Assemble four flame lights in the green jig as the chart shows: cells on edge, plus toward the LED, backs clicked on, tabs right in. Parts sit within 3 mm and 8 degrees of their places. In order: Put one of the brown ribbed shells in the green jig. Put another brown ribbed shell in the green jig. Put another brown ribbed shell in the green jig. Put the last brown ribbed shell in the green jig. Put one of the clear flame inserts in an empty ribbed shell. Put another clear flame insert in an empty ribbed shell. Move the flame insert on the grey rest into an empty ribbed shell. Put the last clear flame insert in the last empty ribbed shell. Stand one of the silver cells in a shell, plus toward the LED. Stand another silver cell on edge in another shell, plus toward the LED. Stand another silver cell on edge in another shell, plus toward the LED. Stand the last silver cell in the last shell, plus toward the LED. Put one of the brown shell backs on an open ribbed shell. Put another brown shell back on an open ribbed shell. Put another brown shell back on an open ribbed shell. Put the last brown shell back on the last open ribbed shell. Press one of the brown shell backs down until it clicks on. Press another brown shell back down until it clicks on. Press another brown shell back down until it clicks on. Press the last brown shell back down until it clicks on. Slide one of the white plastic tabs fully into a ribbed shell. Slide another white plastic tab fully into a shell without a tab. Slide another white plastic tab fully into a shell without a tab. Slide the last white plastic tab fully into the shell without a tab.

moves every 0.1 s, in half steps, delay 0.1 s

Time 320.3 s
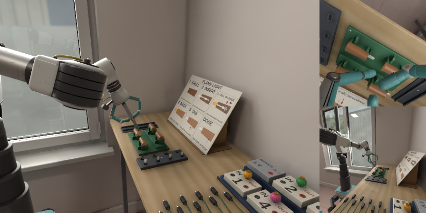C519 R469598471539591515464500593009t500500700i513508646m486508646e449525370

Rt500459508i522513538m478513538
Rt500430504i549528549m451528549
Rt500428496i557533534m443533534
Rt500450492i536521513m465520513
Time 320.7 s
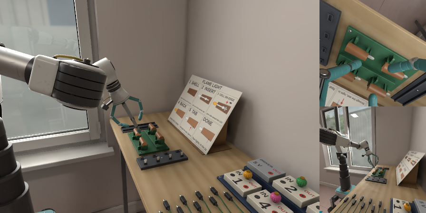C519 R469598471539591515464500593082t500453708i541524688m458524688e449525369

Ri518511500m482511501
hold
hold
Rt500502500i498499500m501499500
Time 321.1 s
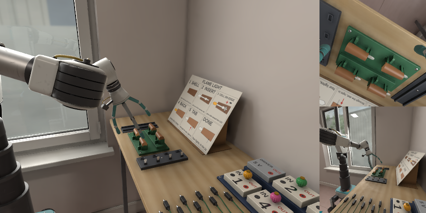C519 R469598471539591515464500593175t500404700i582548700m417548700e449525369

Rt500508500i493495500m507495500
Rt500511500i490494500m510494500
Rt500510500i490494500m509495500
Rt500510500i490494500m509495500
